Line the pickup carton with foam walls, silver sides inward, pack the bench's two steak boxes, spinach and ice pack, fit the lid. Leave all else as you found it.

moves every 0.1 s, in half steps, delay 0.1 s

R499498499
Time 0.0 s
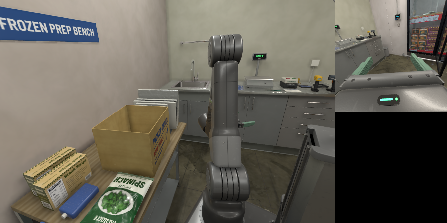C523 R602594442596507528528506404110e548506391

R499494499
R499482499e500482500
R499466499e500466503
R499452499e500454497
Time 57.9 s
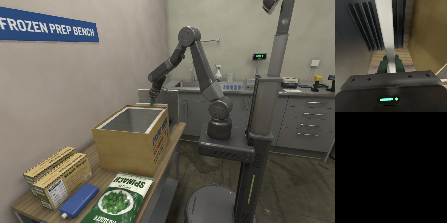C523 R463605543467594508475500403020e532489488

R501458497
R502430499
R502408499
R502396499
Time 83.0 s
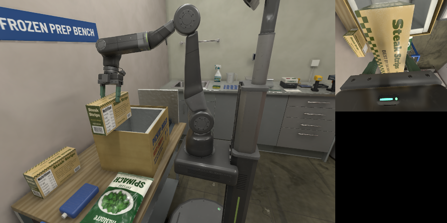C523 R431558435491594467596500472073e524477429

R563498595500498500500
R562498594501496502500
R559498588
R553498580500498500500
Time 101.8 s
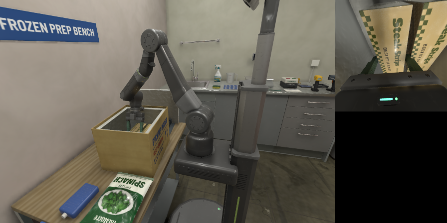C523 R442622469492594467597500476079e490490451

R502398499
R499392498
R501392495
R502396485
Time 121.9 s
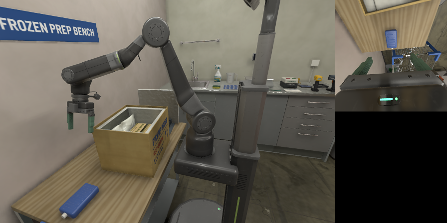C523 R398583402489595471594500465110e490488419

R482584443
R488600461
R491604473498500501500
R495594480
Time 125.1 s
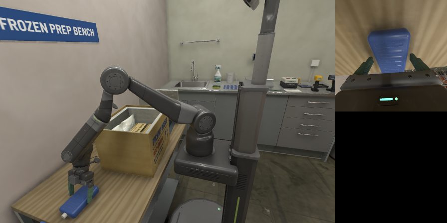C523 R390661381488594468594500465106e449528401

hold
hold
hold
R501498502500500500479
hold
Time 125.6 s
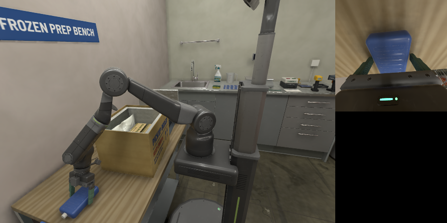C523 R391662381488594468594500465106e449528400

hold
hold
hold
hold
R504478500
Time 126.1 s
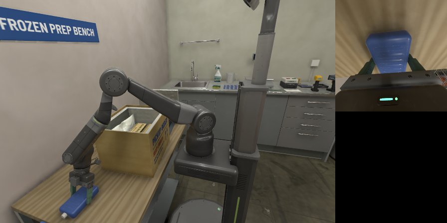C523 R390662381488594468594500465088e449528401

R506454499
R512424497
R518404496
R522390494
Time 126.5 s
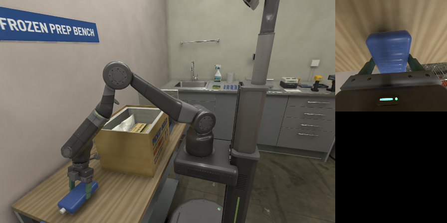C523 R392651380488594468594500465088e453522401

R525388494
R525388494
R524388493
R525388492
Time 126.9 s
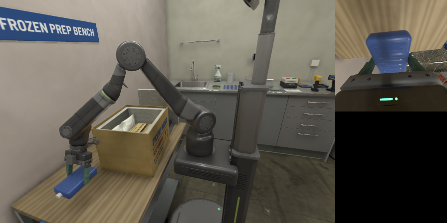C523 R397627379488594468594500465088e467506403

R526388493
R526388493
R526388496
R530392503
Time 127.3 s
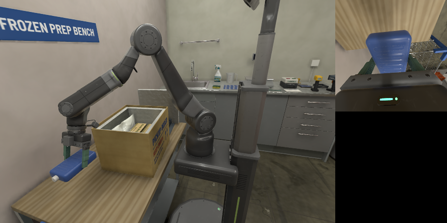C523 R402604377488594468594500465088e482494407

R535400519
R542426549498498501500
R548456579500496500500
R551480595499496498500
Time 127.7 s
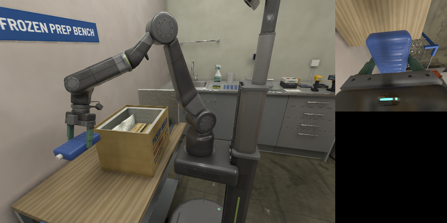C523 R411585387488594468594500466088e499484415

R550494601500496500500
R549500604500496500500
R549500604
R549500604500498500500
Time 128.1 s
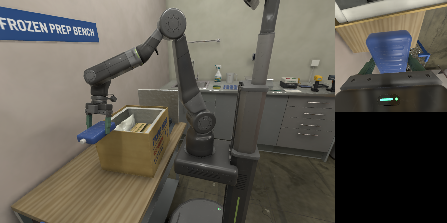C523 R420585405489594467595500469088e505481421

R549500604500496500500
R550500601
R548500602502496499500
R548502602
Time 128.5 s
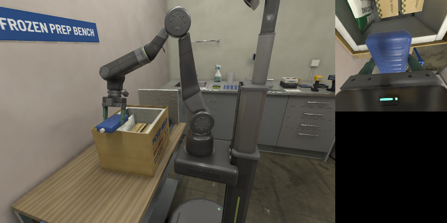C523 R430585427490594467596500471088e512479428

R549502604500496500500
R549500604
R548500602500498500500
R546502594502496499500
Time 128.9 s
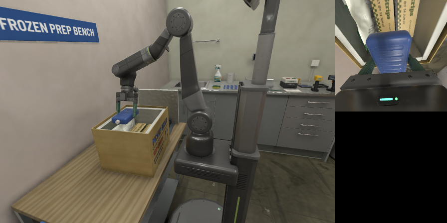C523 R441586449491594466596500473088e515479433

R540502585
R531500566500498500500
R521500546
R512498523
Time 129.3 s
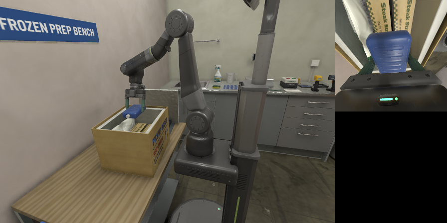C523 R448586465492594466597500475088e515479438

R504498507
hold
hold
hold
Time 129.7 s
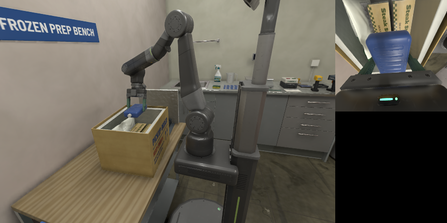C523 R449587467492594467597500475088e515479439

hold
hold
R501498497
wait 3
R510514496
R518534496
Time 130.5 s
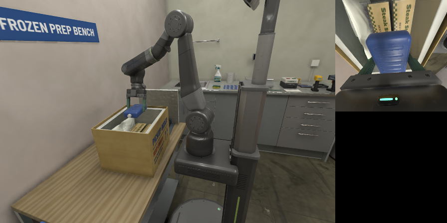C523 R449588467492594467597500475088e514479439

R528560492
R531580493501500502500
R522588494
R512584497
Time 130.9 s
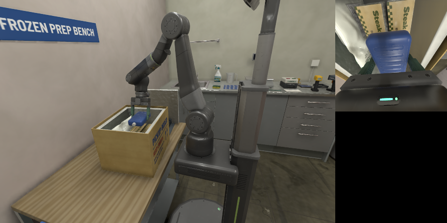C523 R455604466491594467597501475088e508481443

R506568499
R502550499
R502534499
R502522499
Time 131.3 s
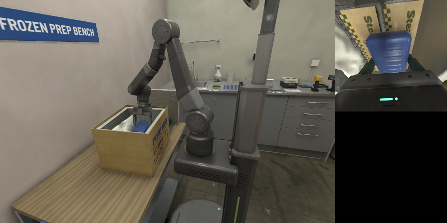C523 R455616465491594467597500475088e500485447

R502510499
hold
hold
R502500499500500500512
hold
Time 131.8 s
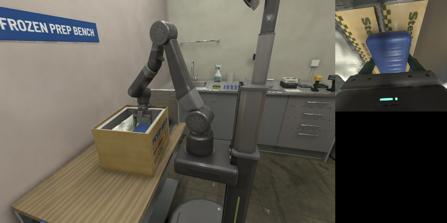C523 R455619465491594467597500475088e497486448

hold
hold
hold
hold
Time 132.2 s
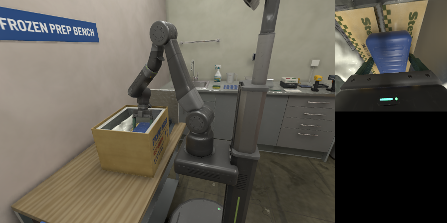C523 R455619465491594467597500475100e497486448

R502496499
R502480499
R502462499
R502438499
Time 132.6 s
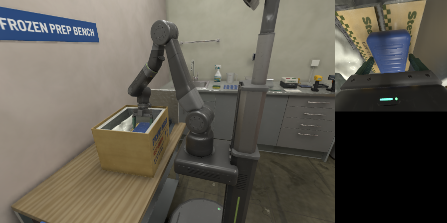C523 R455616466491594467597500475100e499486448

R502418499
R503404501
R504400502
R506402513
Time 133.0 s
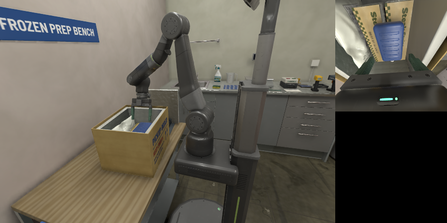C523 R455596466491594467597500475100e514479439

R509408523
R511420529
R511432529
R507444524
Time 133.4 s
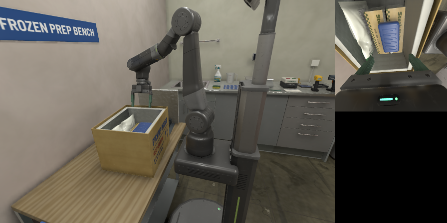C523 R457578472491594467597500475100e523478436

R507456519
R506470513
R504482507
R502490503
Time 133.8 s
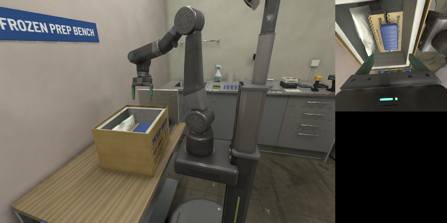C523 R458571475491594467597500475100e525477436

hold
hold
hold
B500498500
B500492500
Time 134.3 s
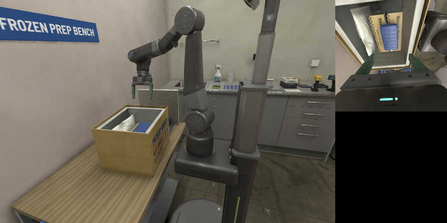C523 R458570475491594467597500475100e525477435

B500482500
B500472500
B501464500
R502500503 B501457500
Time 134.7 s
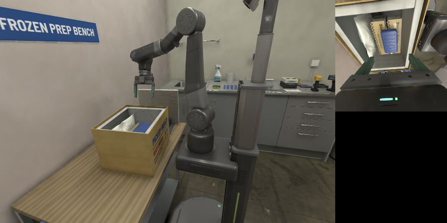C523 R461570483491594467597500475100e527477442

B501450500
B500443500
B500438500
B501434500
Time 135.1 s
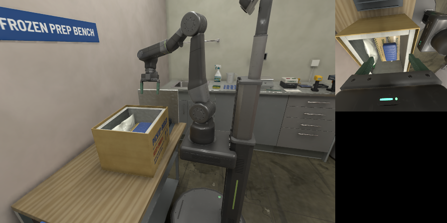C523 R469571508491594467597500475100e536477468

B501432499
B501431499
B501430500
B501431500
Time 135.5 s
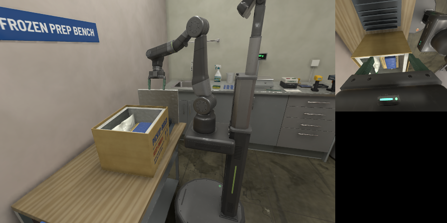C523 R478571533491594467597500475100e543477490

B501433500
B501437500
B500441500
B500447500
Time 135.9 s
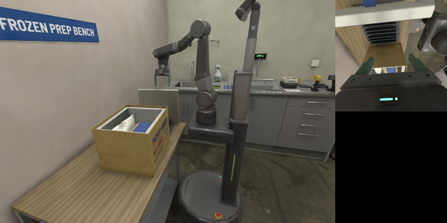C523 R488571563491594467597500475100e554477523

B501454500
B501462500
B500470500
B500479500
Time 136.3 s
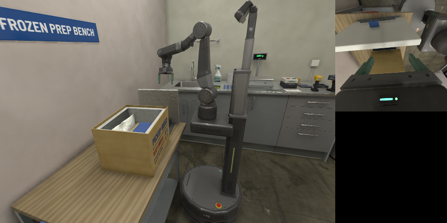C523 R493571579491594467597500475100e560477539

B500488500
hold
hold
hold
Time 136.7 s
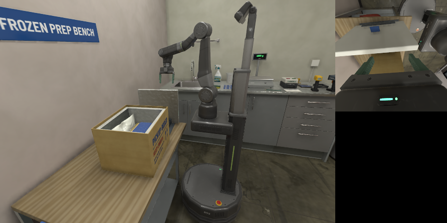C523 R494571582491594467597500475100e561477542

hold
hold
hold
hold
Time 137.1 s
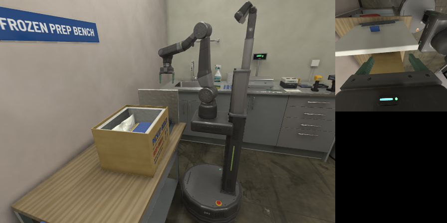C523 R494571582491594467597500475100e561477542

R505500501495504499460
R511502507486510497460
R517504513478516495460
R520506518474520495500
R523504519471522494500
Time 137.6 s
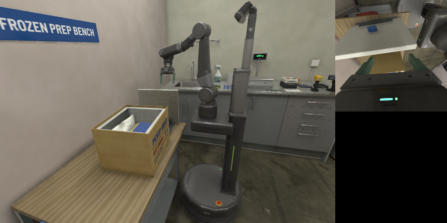C523 R497571584490590457594494467092e558478547

R523504519470522493460
R522506517470522493461
R520508518470522493500
R518508517468522494500
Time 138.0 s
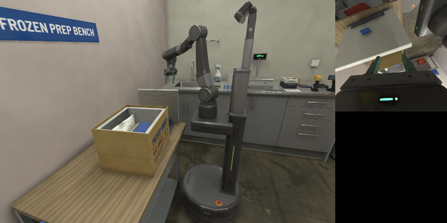C523 R501573588486579440587481454047e553480556

R515510517468522494500
R513514518470522493500
R512516516470522493500
R509518515470522493500
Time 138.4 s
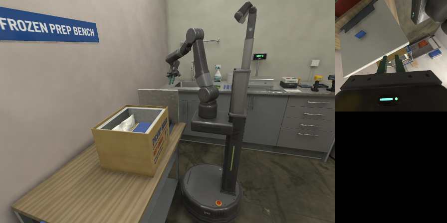C523 R504575592478564426577465447021e550484568

R505522516470522493500
R502524515469522488500
R500526512472520484500
R496530509472518482500
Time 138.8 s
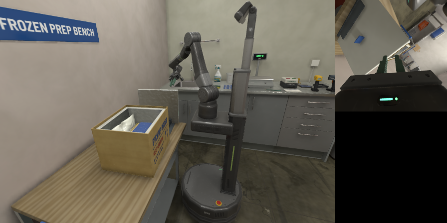C523 R505580596469547418565447445021e547490580

R491534508472518482500
R486540508471518480500
R483546506471518480500
R480550505472518482500
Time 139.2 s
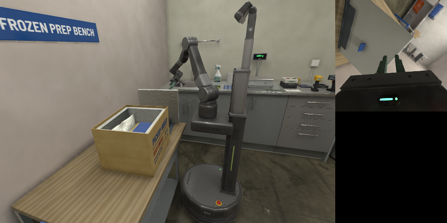C523 R503588599463534413548427451021e543498592

R478550506472518482500
R476552507471518483500
R476552507471518483500
R476552507472518482500
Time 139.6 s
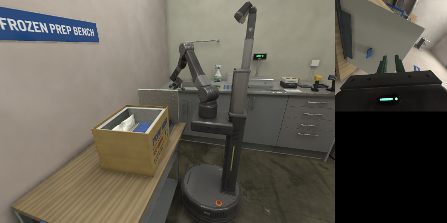C523 R499598600457522413534414462021e539507601

R476552507472518482500
R477552509472518482500
R477552509472518482500
R479548508475516482500
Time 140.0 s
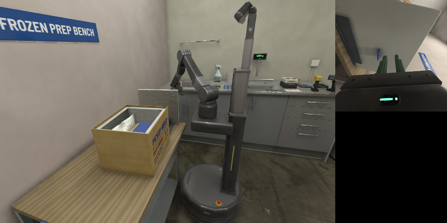C523 R492611603446509416515403481021e534522614

R481542507479514485500
R484534505483512487500
R488528503485510491500
R492520502489508493500
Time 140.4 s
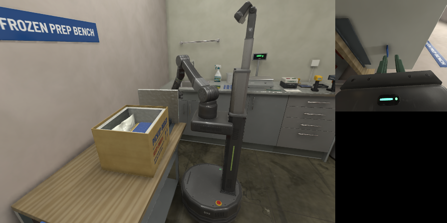C523 R488620605439502421503400495021e533531619

R496512500492506495500
R499506498
hold
hold
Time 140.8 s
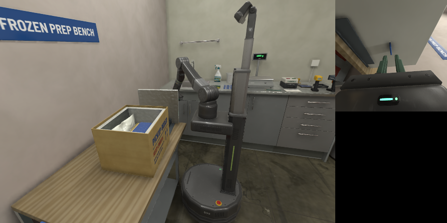C523 R487623605436500423500400500021e532534621

hold
hold
R501498497
R500496496
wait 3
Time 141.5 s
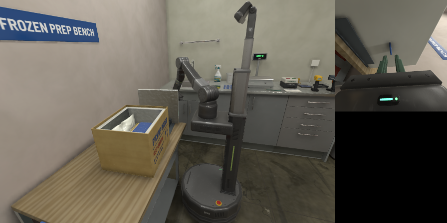C523 R487623605436500423500400500021e532533620

R490498483
R477500467
R463500450
R455500441
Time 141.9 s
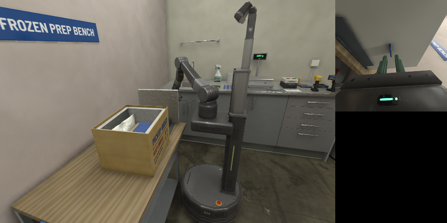C523 R484623601436500423500400500021e530533619

R459498445
R469498458
R480498470
R485500479
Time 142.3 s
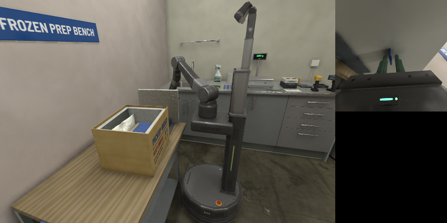C523 R475623590436500423500400500021e522531613

R493500488
R499498494
hold
hold
R502498499500500500487
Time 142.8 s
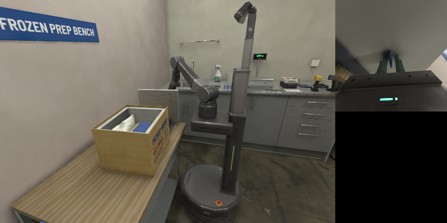C523 R474623589436500423500400500021e521531612

hold
hold
hold
hold
R501500497502500499497
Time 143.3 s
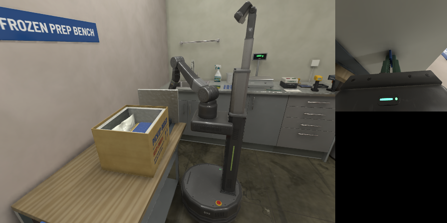C523 R474623589436500423500400500006e521531612

hold
R501498497500500500500
hold
hold
R501498497500500500509
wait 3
